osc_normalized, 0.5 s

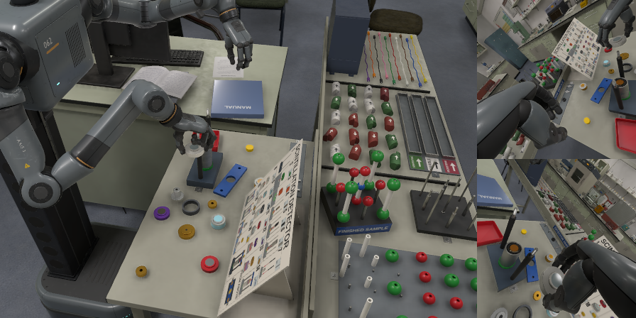R 491 -59 218, 0 0 -100, 85 53 0, 49, tips 16 13 123, 26 78 124, 6 78 124, -14 42 56. L 546 292 309, 0 0 -100, -76 65 0, 24, tips 17 -26 123, 25 -67 124, 6 -67 125, -13 -40 67. Base. Camera 769 -923 958, -13 74 -66, 98 18 2

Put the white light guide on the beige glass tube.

[-0.002, 0.617, 0.092, 0.007, -0.006, 0.228, 0.29, 0.000, 0.000, 0.000, 0.000, 0.000, 0.000, 0.000, 0.000, 0.000, 0.000, 0.000, 0.000, 0.000, 0.000, 0.000, 0.000, 0.000, 0.000, 0.50, 0.000, 0.000, 0.000, 0.000, 0.000, 0.000, 0.000, 0.000, 0.000, 0.000, 0.000, 0.000, 0.000, 0.000, 0.000]
